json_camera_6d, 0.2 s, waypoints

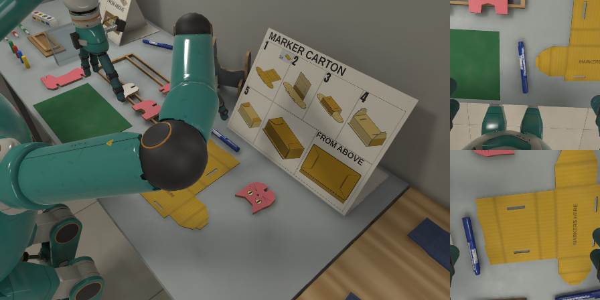R -59 -52 839, 0 71 70, -76 45 -46, 126, tips 0 -75 146, 12 74 147, -12 74 147. L -285 -163 857, 1 71 71, 65 53 -54, 126, tips 0 75 145, 12 -74 147, -12 -74 147. Base. Camera 712, -1 -71 -71
{"right": {"position": [-0.059, -0.052, 0.839], "rotation": [0.644, 0.535, -0.547, -0.765, 0.451, -0.460], "gripper": 0.126, "thumb": [0.000, -0.075, 0.146], "index": [0.012, 0.074, 0.147], "middle": [-0.012, 0.074, 0.147]}, "left": {"position": [-0.285, -0.163, 0.857], "rotation": [0.760, -0.465, 0.454, 0.650, 0.532, -0.542], "gripper": 0.126, "thumb": [0.000, 0.075, 0.145], "index": [0.012, -0.074, 0.147], "middle": [-0.012, -0.074, 0.147]}, "base": [0.000, 0.000, 0.000]}

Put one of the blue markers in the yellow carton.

{"right": {"position": [-0.060, -0.052, 0.838], "rotation": [0.644, 0.535, -0.547, -0.765, 0.452, -0.458], "gripper": 0.126, "thumb": [0.000, -0.075, 0.146], "index": [0.012, 0.074, 0.147], "middle": [-0.012, 0.074, 0.147]}, "left": {"position": [-0.286, -0.163, 0.857], "rotation": [0.760, -0.466, 0.454, 0.650, 0.532, -0.543], "gripper": 0.126, "thumb": [0.000, 0.075, 0.145], "index": [0.012, -0.074, 0.147], "middle": [-0.012, -0.074, 0.147]}, "base": [0.033, -0.021, 0.033]}
